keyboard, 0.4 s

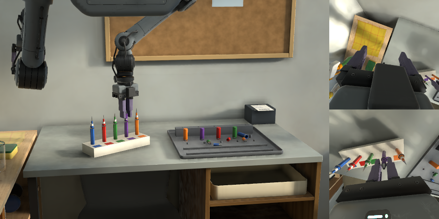R -156 448 1829, 0 100 0, 78 0 62, 20. L -547 253 1869, -24 90 37, 94 13 30, 94. Base. Camera 579, 0 23 97, 100 0 0

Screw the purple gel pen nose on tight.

R> q44
